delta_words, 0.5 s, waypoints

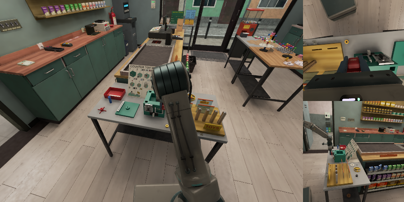R 88 597 599, 1 100 1, -98 0 22, 33. Base. Head -1 41. Camera 734, 0 66 75, 100 0 0

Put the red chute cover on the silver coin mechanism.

R left 35 up 2 away 30 tipaway 0 close 33 B500500500 E499500
